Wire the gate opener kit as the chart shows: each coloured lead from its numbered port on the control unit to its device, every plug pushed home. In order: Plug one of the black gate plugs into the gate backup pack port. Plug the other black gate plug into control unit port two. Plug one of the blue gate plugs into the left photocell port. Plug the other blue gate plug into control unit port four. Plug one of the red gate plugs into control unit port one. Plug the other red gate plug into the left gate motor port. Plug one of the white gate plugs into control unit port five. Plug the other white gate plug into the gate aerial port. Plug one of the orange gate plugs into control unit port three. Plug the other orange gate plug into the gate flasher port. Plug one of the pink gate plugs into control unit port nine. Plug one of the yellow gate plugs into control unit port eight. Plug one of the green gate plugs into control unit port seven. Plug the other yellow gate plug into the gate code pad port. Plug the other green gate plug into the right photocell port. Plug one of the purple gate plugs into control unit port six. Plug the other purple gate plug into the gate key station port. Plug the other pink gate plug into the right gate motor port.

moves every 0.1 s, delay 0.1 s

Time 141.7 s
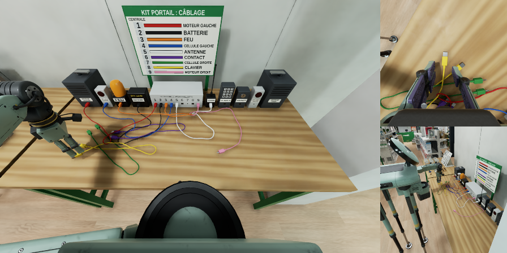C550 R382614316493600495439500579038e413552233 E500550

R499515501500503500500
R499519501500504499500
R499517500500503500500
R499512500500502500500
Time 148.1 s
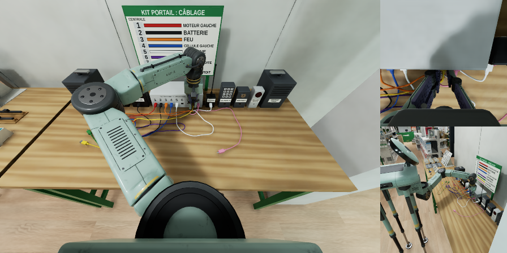C550 R503616384500600508600500499014e440558314 E500550

R500500499
hold
hold
R500500499500500500510
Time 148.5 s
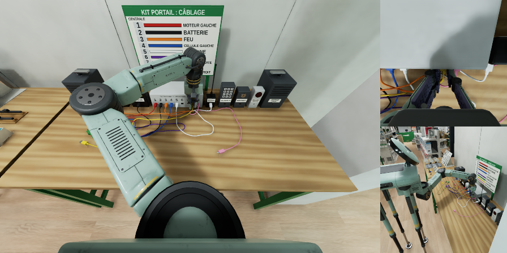C550 R503616384500600509600500499014e439558314 E500550

R500500499500500500505
hold
hold
R500494499
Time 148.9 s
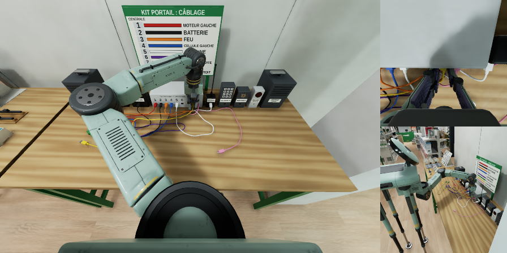C550 R503616383500600509600500499019e439558314 E500550

R500484498
R496473496500499500500
R490463493500497500500e497480490
R478466489500495500519e490481483
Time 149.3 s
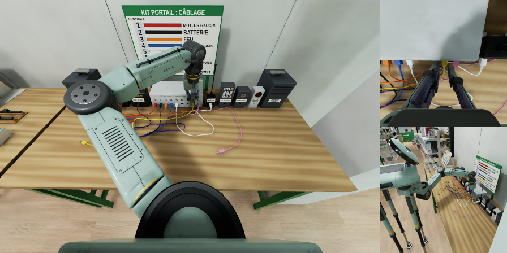C550 R500603381500600509600500502019e438553311 E500550

R464478486500493500500e480489474
R453492484499492500500e474498469
R449498484499491500500e474500467
R450500484499491500500e476501466
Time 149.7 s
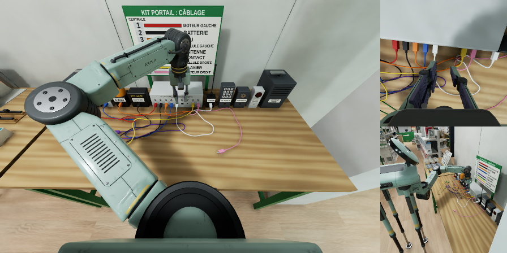C550 R480600374499600509599500514038e429551299 E500550

R449500483500492500500e478502466
R450500483500492500500e480503467
R450500484499492500500e483502468
R450500484499491501500e486502469
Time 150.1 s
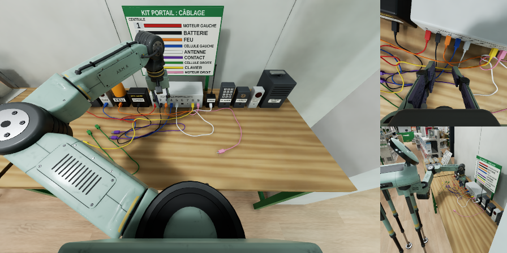C550 R461600368498600509597499525038e420552284 E500550

R450500484500491501500e488503470
R449500484500492500500e489503470
R449500484500492500500e491502473
R450500484500491500500e492503474
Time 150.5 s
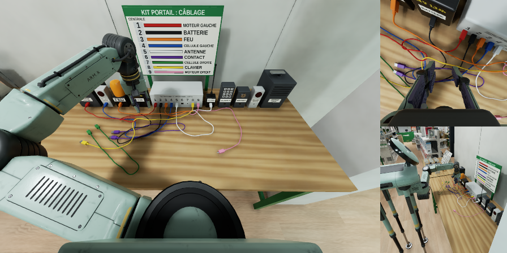C550 R436600360497600508592500538038e415553271 E500550

R450500483500491501500e494502477
R450500483499492501500e495503478
R449500484499492500500e496503480
R450502484500491500500e497503482
